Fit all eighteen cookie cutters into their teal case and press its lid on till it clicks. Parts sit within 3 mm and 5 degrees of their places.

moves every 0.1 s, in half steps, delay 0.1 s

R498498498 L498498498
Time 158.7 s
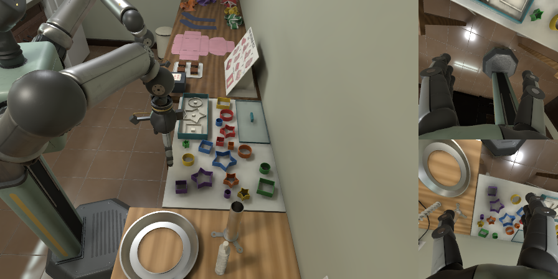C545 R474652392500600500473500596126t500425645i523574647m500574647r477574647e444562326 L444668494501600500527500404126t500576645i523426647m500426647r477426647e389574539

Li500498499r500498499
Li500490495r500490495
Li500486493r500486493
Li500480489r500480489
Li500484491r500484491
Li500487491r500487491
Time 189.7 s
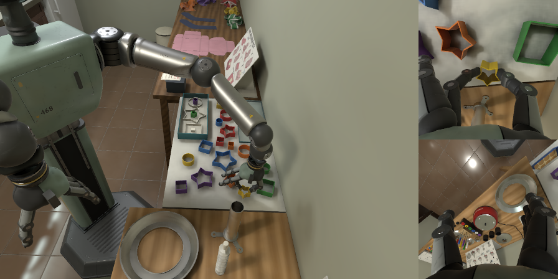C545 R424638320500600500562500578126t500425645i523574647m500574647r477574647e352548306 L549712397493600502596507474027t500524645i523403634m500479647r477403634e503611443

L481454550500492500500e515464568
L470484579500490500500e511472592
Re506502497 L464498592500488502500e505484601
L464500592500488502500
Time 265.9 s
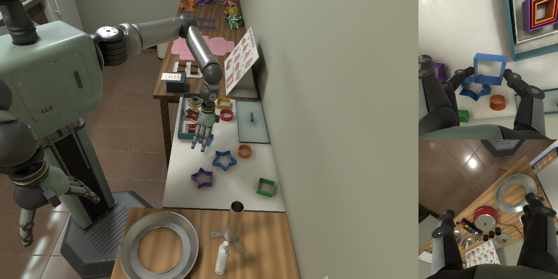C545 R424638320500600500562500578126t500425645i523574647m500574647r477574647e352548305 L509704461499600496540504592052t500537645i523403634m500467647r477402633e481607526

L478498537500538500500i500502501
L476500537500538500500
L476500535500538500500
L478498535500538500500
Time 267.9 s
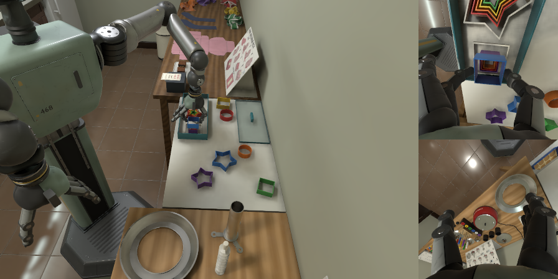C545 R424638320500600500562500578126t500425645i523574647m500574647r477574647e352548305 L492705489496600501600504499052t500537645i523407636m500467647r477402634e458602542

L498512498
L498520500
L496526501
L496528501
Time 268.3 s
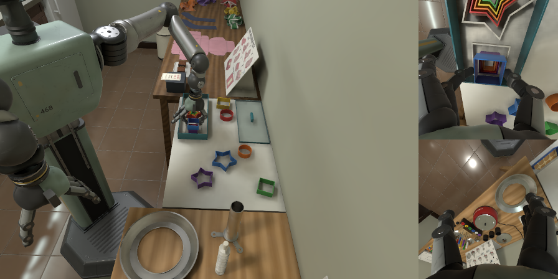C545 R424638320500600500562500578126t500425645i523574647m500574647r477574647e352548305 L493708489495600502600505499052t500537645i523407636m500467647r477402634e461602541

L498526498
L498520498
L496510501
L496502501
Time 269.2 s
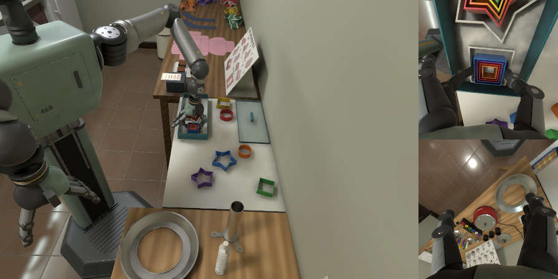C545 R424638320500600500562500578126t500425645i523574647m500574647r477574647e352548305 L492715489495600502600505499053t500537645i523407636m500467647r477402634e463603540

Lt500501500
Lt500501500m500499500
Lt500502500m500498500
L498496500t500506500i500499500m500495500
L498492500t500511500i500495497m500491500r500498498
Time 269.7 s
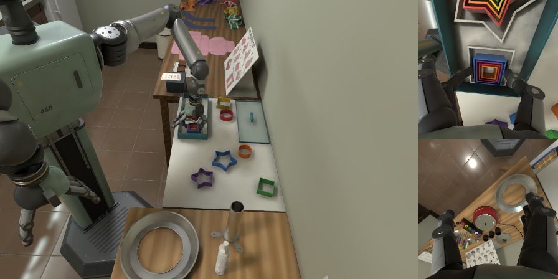C545 R424638320500600500562500578126t500425645i523574647m500574647r477574647e352548305 L492715489495600502600505499055t500538645i523407636m500465647r477402634e464603540

L498470498t500512500i500493495m500488500r500496497
L500450498498498500500t500510500i500494495m500489500r500496496
L512458486498486498500t500505500i500496496
L525480471498476498500i500497497r500497497
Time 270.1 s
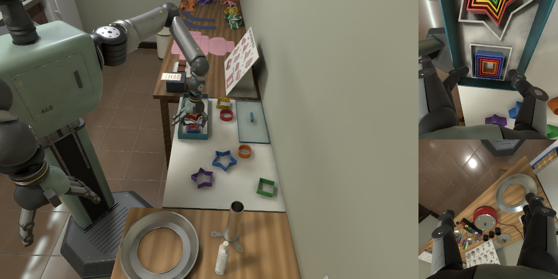C545 R424638320500600500562500578126t500425645i523574647m500574647r477574647e352548305 L493709489495600501600505499077t500549645i523401632m500454647r477400632e461602541

L549492448496470501500i500496496
L568496428496470501500i500498498
L576498418496470499500
L574498419496470499500i500497498
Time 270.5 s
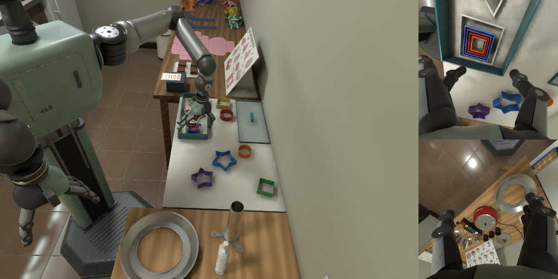C545 R424638320500600500562500578126t500425645i523574647m500574647r477574647e352548305 L503707478496600498598505520082t500551645i523401632m500451647r477398629e471605535

L573496421495470497500i500497498
L571496424495470497500i500496496
L573496421495470497500i500497497e560512432
L574498419497470496500i500497497e559510424
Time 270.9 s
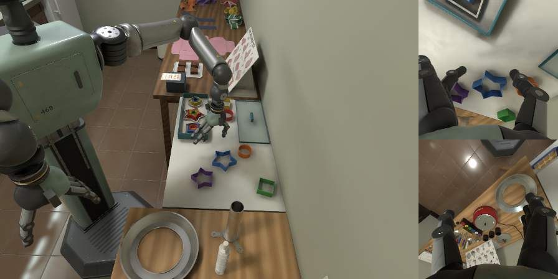C545 R424638320500600500562500578126t500425645i523574647m500574647r477574647e352548305 L520707460498600493591505542082t500551645i523400632m500451647r477398629e485609522

L576496418497470494500e553512423
L574498419497470496500e544510422
L574496419497470496500
L574496419497472494500
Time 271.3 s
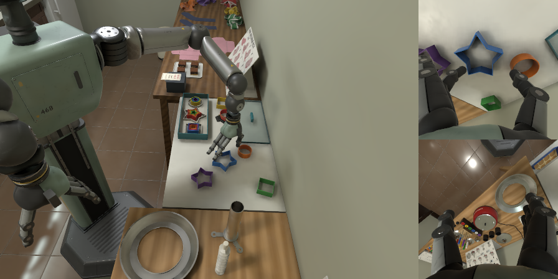C545 R424638320500600500562500578126t500425645i523574647m500574647r477574647e352548305 L537707442502600491579504562082t500551645i523400632m500451647r477398629e496611505

L572496419497470494500
L573498421497470494500i500496496
L574496419497470494500
L573496421497470494500
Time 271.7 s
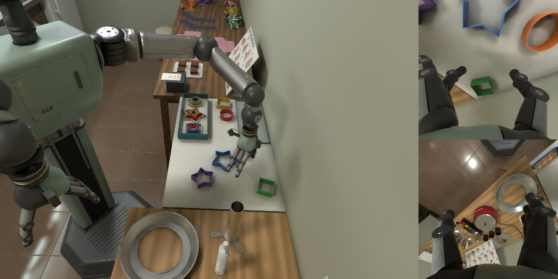C545 R424638320500600500562500578126t500425645i523574647m500574647r477574647e352548305 L554707424507599489563504578082t500551645i523400632m500451647r477398629e504614485

L564496431499472492500
L556498439499470492500
L537510458499470494500
L521520474499472494500
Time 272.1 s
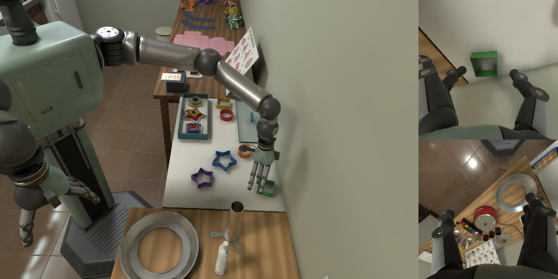C545 R424638320500600500562500578126t500425645i523574647m500574647r477574647e352548305 L569707408513599490544503590082t500551645i523400632m500451647r477398629e506616462

L510514490499484496500
hold
hold
L496498503500500498500
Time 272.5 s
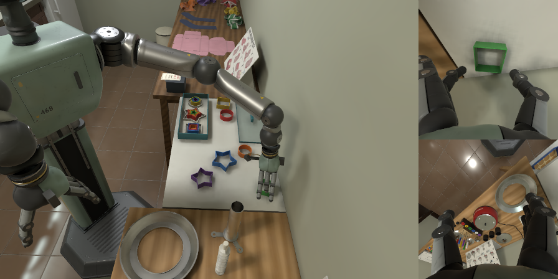C545 R424638320500600500562500578126t500425645i523574647m500574647r477574647e352548305 L572710405516598492531503595082t500551645i523400632m500451647r477398629e505618454

hold
hold
L494514501t500499500i500497497m500501500
L492530500498498498500t500495500m500505500
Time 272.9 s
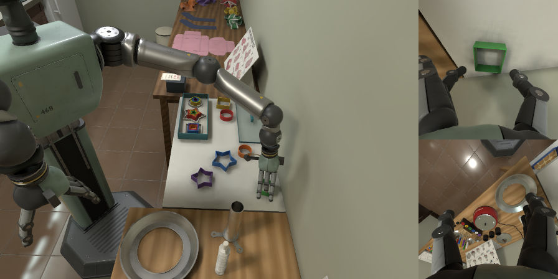C545 R423638320500600500562500578126t500425645i523574647m500574647r477574647e352548305 L572711405517598491531503595082t500551645i523400632m500451647r477398629e505619455

L492536500
L496530503
L496518503m500505500
L496504501m500505500
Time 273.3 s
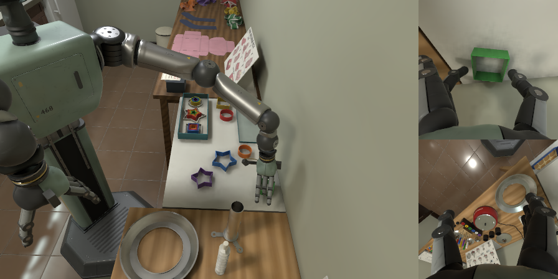C545 R424638320500600500562500578126t500425645i523574647m500574647r477574647e352548305 L572718405517598491531504595074t500547645i523401632m500455647r477398629e504622455

Lt500499500m500505500
Lt500498500m500505500
Lt500497500m500505500
Lt500496500m500505500
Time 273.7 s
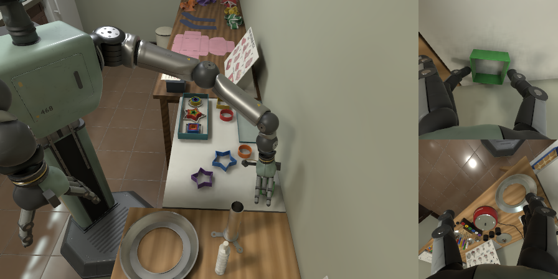C545 R423638320500600500562500578126t500425645i523574647m500574647r477574647e352548305 L572718405517598491531504595068t500546645i523401632m500460647r477398629e504623455

Lt500496500m500505500
L496494501t500496500m500505500
L496468501t500498499i500497498m500504499r500501501
L496440503500502500500i500499499m500504499r500504504e510464508
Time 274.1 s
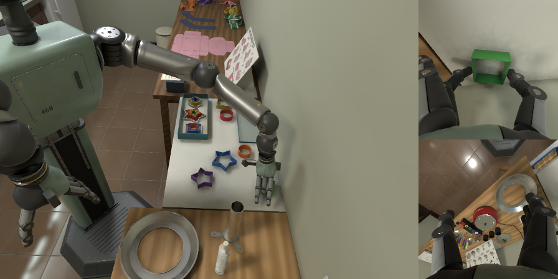C545 R424638320500600500562500578126t500425645i523574647m500574647r477574647e352548305 L572718405517598491531504595062t500544645i523401632m500464647r477398629e504623455

L491426508500508500500i500501500r500505504
L481426520502514500500t500498500i500502502r500506505
L457454543500522502500i500505504r500503503
L435484565500526502500i500505504r500504503
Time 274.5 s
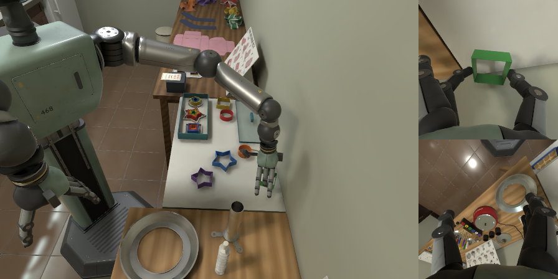C545 R423638320500600500562500578126t500425645i523574647m500574647r477574647e352548306 L570704407517598490536503593062t500544645i523401632m500464646r477403633e506614463

L425500579500528500500i500502501
L425500579500530500500t500496500m500504500r500502501
L427498575500528502500r500502501
L426500573500528502500
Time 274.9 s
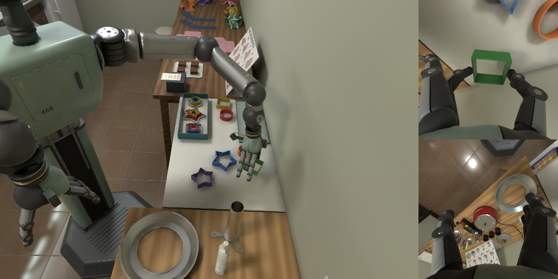C545 R424638321500600500562500578126t500425645i523574647m500574647r477574647e352548305 L556702422515598487555503584062t500544645i523408638m500464646r477406636e503613489

L427500575500530502500
L429498575500530502500
L427500575500528500500
L427500575498528500500
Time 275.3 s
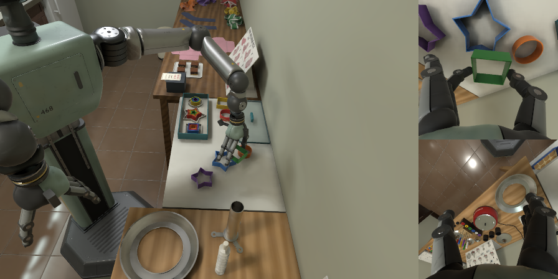C545 R424638320500600500562500578126t500425645i523574647m500574647r477574647e352548305 L540702438511598485572503569062t500543645i523408638m500464647r477407637e494611509

L428498573498528502500
L427498575500530502500
L428498573500528500500
L429498575500528500500
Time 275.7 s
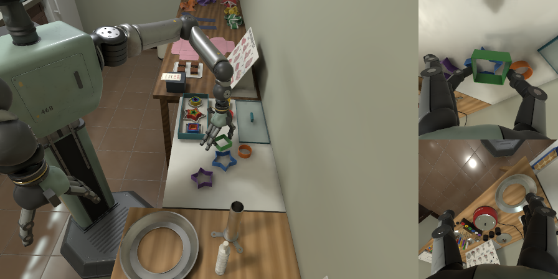C545 R424638320500600500562500578126t500425645i523574647m500574647r477574647e352548305 L525703455507598482585503552062t500543645i523408638m500464647r477407637e481608526

L429498575500528500500
L428498573500528500500e428486550
L428498573500530500500
L430498572500530500500
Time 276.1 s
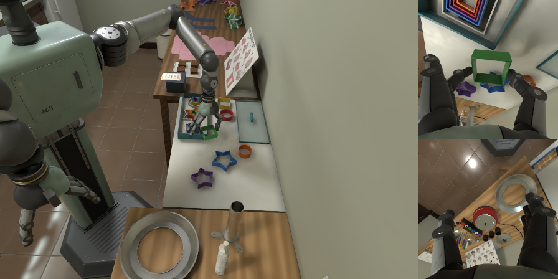C545 R424638320500600500562500578126t500425645i523574647m500574647r477574647e352549306 L509703472503598481595503533062t500543645i523408638m500464647r477407637e465603539

L437498565500528500500
L447500555500528500500e443488523
L461510540500528500500e466496513
L476518525500526500500e491494504
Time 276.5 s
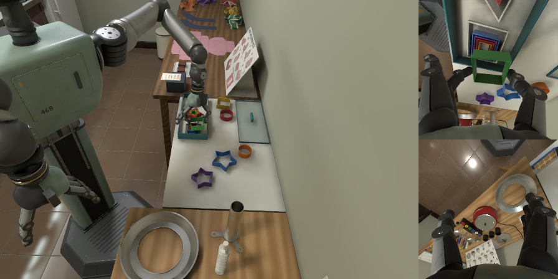C545 R423638320500600500562500578126t500425645i523574647m500574647r477574647e352549306 L495702486499598481599503511062t500543645i523408638m500464647r477407637e450599546

L488514512500516502500
hold
hold
hold
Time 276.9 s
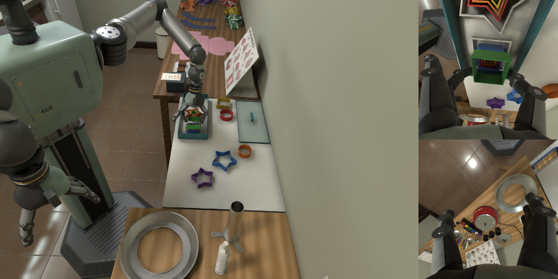C545 R424638320500600500562500578126t500425645i523574647m500574647r477574647e352548305 L492705489495598481600504498062t500543645i523408638m500464647r477407637e449598546

L494500499
L494504499500500502500
L496512501
L498520500
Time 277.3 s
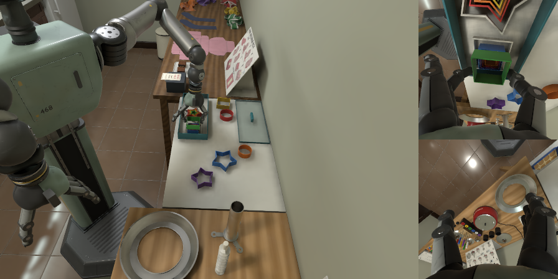C545 R423638320500600500562500578126t500425645i523574647m500574647r477574647e352548305 L492706489495598482600505498062t500543645i523408638m500464647r477407637e449598546

L498528500
L498530500
L498526498
L498518498
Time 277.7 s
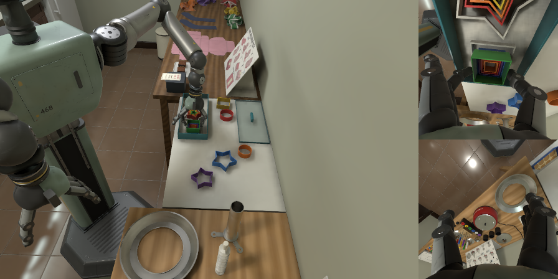C545 R424638320500600500562500578126t500425645i523574647m500574647r477574647e352548305 L492713489494598482600505498062t500543645i523408638m500464647r477407637e453599545

L498510500
hold
hold
hold
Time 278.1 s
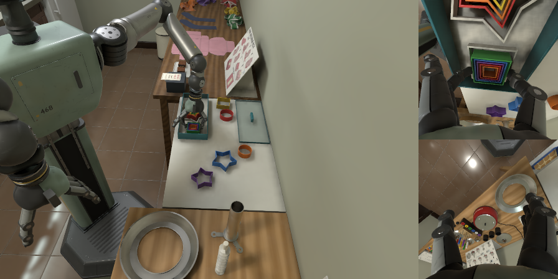C545 R424638320500600500562500578126t500425645i523574647m500574647r477574647e352548305 L492715490494598482600505498062t500543645i523408638m500464647r477407637e454599544

L498498498502500500500t500499500i500497498m500502500
L498500498t500501500i500499500m500501500
Lm500499500
L496500501t500501500
Lt500501500i500501501m500498500
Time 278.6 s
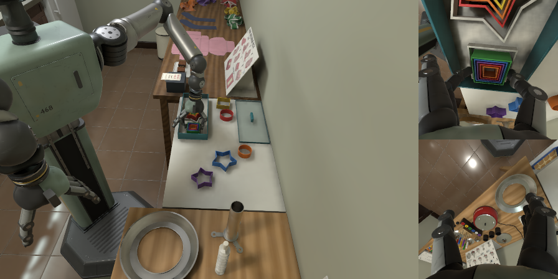C545 R424638320500600500562500578126t500425645i523574647m500574647r477574647e352548305 L492715489494598482600505498063t500544645i523408638m500464647r477407637e454600544

L498498500t500502500i500500501
L500496500t500505500i500499500m500495500r500499500
L500490500t500505500i500495496m500491500r500495496
L498470500i500494495m500492500r500493495
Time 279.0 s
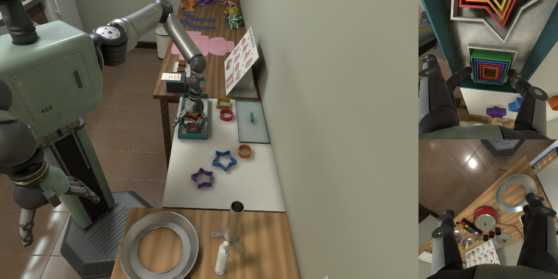C545 R424638320500600500562500578126t500425645i523574647m500574647r477574647e352548305 L492715489494598482600505498067t500546645i523408638m500461647r477407637e454600544

L497450496500502500500t500501500i500492493r500493494
L501458482502506500500t500499500i500494495r500494495
L505480460506510499500i500495496
L513494430508512500500
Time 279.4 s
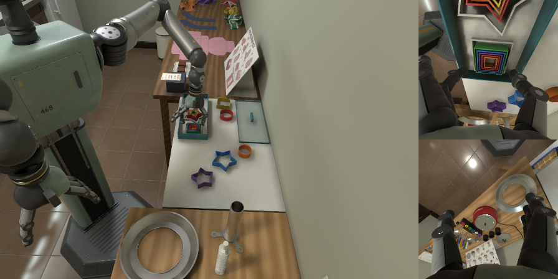C545 R423638320500600500562500578126t500425645i523574647m500574647r477574647e352548305 L492708488494598483600505496077t500549645i523401632m500454647r477400631e452598545

L519498407506514501500i500499499
L520498399506514499500
L519498395506512499500
L517498397506512499500i500498498
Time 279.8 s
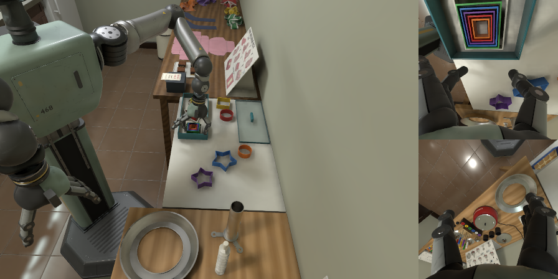C545 R424638320499600500562500578126t500425645i523574647m500574647r477574647e352548305 L497707469493599489599505487077t500548645i523399630m500454647r477398630e470604536

L518496399508512499500
L518498399508514499500e583526403
L519498395506514499500e576520396
L521498396506512497500e567516390
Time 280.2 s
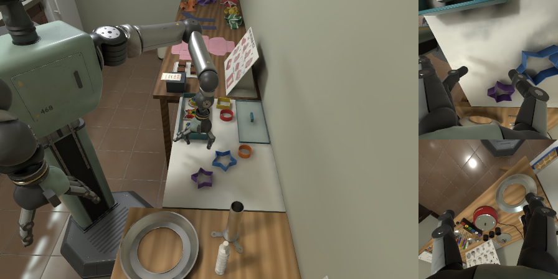C545 R424638320500600500562500578126t500425645i523574647m500574647r477574647e352548305 L501707447493600494597506477077t500548645i523399631m500454647r477398630e489611517

L519498397506512497500e558506387
L516498410506514497500e548492389
L512500424506514497500e536480402
L508510446506512497500e525480418
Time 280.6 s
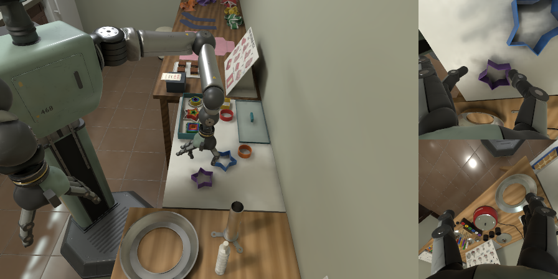C545 R424638320500600500562500578126t500425645i523574647m500574647r477574647e352548306 L506707425494600499595506468077t500548645i523399631m500454647r477398630e501612493

L506520466506512497500e515490438
L502516487e506498468
Le502500489
L498500502
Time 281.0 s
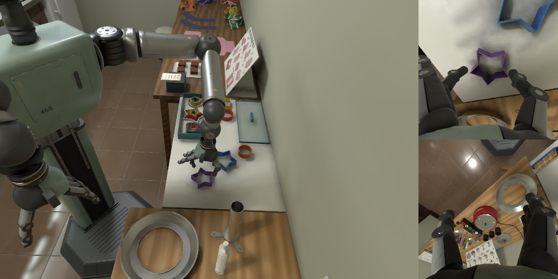C545 R424638320500600500562500578126t500425645i523574647m500574647r477574647e352548305 L508710416495600504592506461077t500548645i523399631m500454647r477398630e505609480

hold
hold
hold
L498512500498500498500t500497500i500498498m500503500
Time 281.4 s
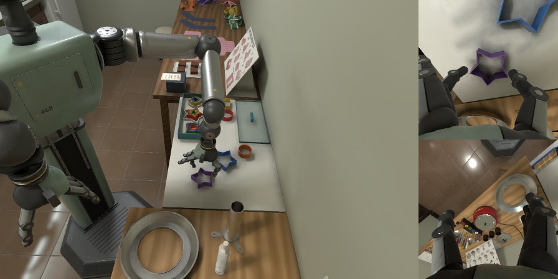C545 R423638320500600500562500578126t500425645i523574647m500574647r477574647e352548305 L508711416496600503592505461077t500548645i523399631m500454647r477398630e505609480

L500526500t500496500m500504500
L500532502t500496500m500504500
L498530500t500497500m500505500
L498518500t500496500m500505500
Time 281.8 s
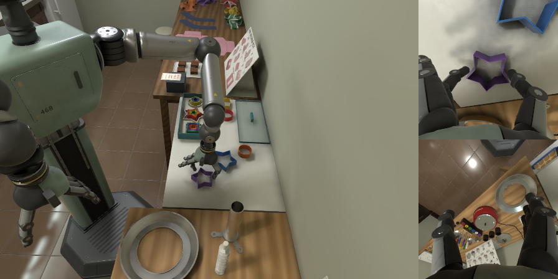C545 R424638320500600500562500578126t500425645i523574647m500574647r477574647e352548305 L508716416496600503592505461070t500545645i523400632m500457647r477398630e505611480

Lt500496500m500505500
Lt500495500m500505500
Lt500495500m500505500
Lt500495500m500505500
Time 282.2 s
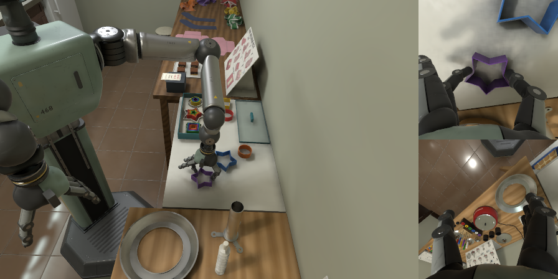C545 R423638320500600500562500578126t500425645i523574647m500574647r477574647e352548305 L508718416496600502592504461061t500541645i523400632m500463647r477398630e505613479

Lt500495500m500505500
Lt500499500m500502500
L498494500t500498500i500499499m500505499r500503502
L498470500i500501500r500505504
L496442503t500497500i500501501r500506505
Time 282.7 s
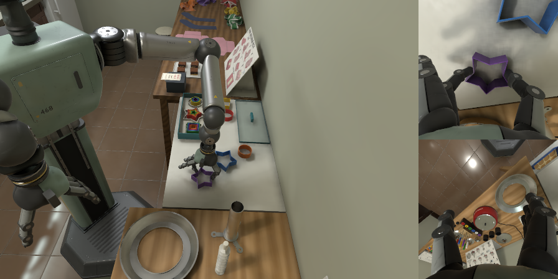C545 R424638320500600500562500578126t500425645i523574647m500574647r477574647e352548305 L508717416496600502592505461056t500539645i523401632m500465647r477400631e505613479

L498426511500496500500i500501501
L498426523500490500500r500504503e495456529
L498454555500486500500e488460553
L496484588500484500500e474484580
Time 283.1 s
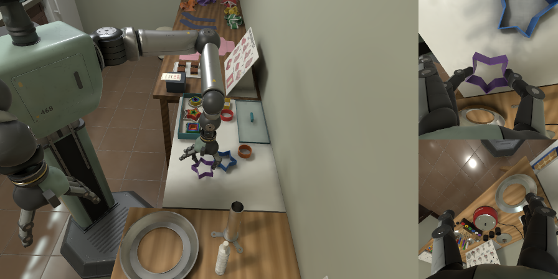C545 R423638320500600500562500578126t500425645i523574647m500574647r477574647e352548305 L508702420497600501594504465056t500539645i523403634m500466647r477405635e504606485

L495498603500484500500r500502501e464500592
L496500607500484500500
L493500603500482500500
L489500602500482500500
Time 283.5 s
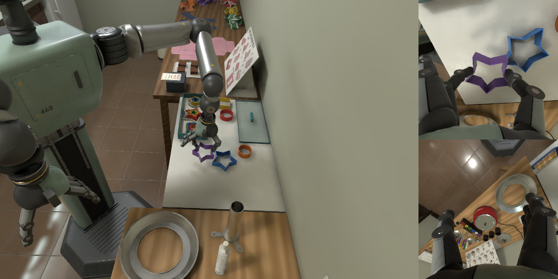C545 R424638320500600500562500578126t500425645i523574647m500574647r477574647e352548305 L507702443496600501597504478056t500539645i523403634m500466647r477407636e496604505

L486498600500484500500
L484498601500482500500
L482498601500482500500
L481498603502484500500
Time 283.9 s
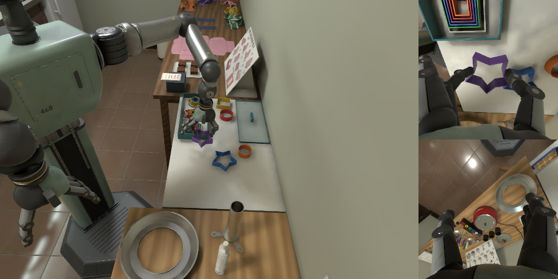C545 R424638320500600500562500578126t500425645i523574647m500574647r477574647e352548305 L504702465496600500600504491056t500539645i523403634m500466647r477408637e482606525

L478498602502484500500
Re504500501 L476500598500482500500e417494554
Re502500502 L474500601500482500500e417476548
L474498599500484500500e422460539
